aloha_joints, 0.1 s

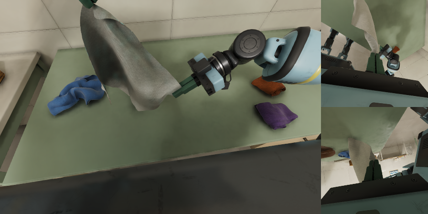R joints 106 56 -84 114 132 -51 119, 427 -92 965, -17 84 -51, -98 -18 2, 2. L joints 128 28 -55 95 112 -101 112, 454 68 1198, 0 -45 -89, 55 -74 38, 2. Torso joints 391. Base. Head -8 58. Camera 188 -10 1279, 52 -7 -85, -14 -99 0
[2.231, 0.486, -0.966, 1.663, 1.949, -1.769, 1.948, 0.01, 1.845, 0.979, -1.461, 1.996, 2.300, -0.882, 2.071, 0.02, 0.391, 0.000, 0.000, 0.000, -0.140, 1.014]

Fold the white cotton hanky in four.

[2.225, 0.495, -0.968, 1.681, 1.952, -1.770, 1.965, 0.00, 1.910, 1.013, -1.470, 2.020, 2.260, -0.931, 2.154, 0.00, 0.391, 0.000, 0.000, 0.000, -0.139, 1.012]
